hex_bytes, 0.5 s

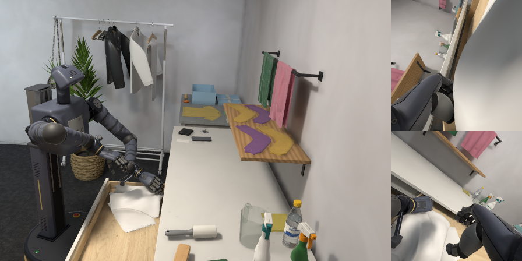R -349 824 1549, 30 95 -3, 95 -30 -9, 59, tips 15 10 124, 21 84 126, 4 84 125, -13 84 121, -27 86 110. L -156 1010 1658, 67 74 8, -50 37 78, 24, tips 14 -25 124, 21 -64 125, 4 -64 125, -13 -65 122, -28 -67 109. Base. Camera 1042, 2 35 94, 100 -6 0

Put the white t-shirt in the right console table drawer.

8008008008008008006288008008008008008008008008008008008008008008007D17F27887A38B6801B9F80A7C17F680080D7F48008137FA800837800800836800800800800
